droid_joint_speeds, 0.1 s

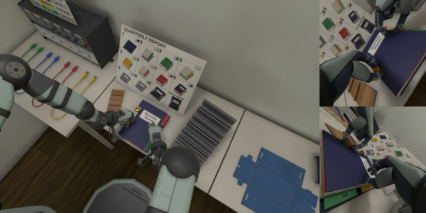R joints 88 -10 0 89 -46 52 -52, 496 10 44, 35 30 -89, 69 56 46, 16, tips 13 26 103, 20 55 106, 5 55 105, -8 33 56. L joints 98 22 28 105 8 35 -40, 476 133 44, -2 0 -100, -95 30 2, 23, tips 14 -21 105, 20 -56 105, 5 -57 105, -9 -34 55. Torso joints 783. Base. Camera 306 -150 841, 36 22 -91, 48 -88 -2

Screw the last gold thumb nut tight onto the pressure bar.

[0.00, 0.00, 0.00, 0.00, 0.01, 0.00, 0.00, 0.49, 0.000, 0.000, 0.000, 0.000, 0.000, 0.000, 0.000, 0.000, 0.000, 0.000, 0.000, 0.000, 0.01, 0.01, -0.01, 0.01, -0.01, 0.00, -0.01, 0.72, 0.000, 0.000, 0.000, 0.000, 0.000, 0.000, 0.000, 0.000, 0.000, 0.000, 0.000, 0.000, 0.000, 0.000, 0.000, 0.00]
